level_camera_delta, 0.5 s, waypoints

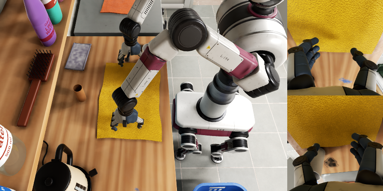R -49 927 757, 0 100 0, -99 0 11, 85, tips 0 -52 145, 23 51 147, 0 51 147, -23 51 147. L -59 928 398, 0 100 0, 100 0 -9, 86, tips 0 52 145, 23 -51 147, 0 -51 147, -23 -51 147. Camera 992, 1 86 51, 100 -1 0

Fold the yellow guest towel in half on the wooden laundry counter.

R498543497500500500501t500500500i500500500m500500500r500500500 L499542501500501500501t500500500i500500500m500500500r500500500
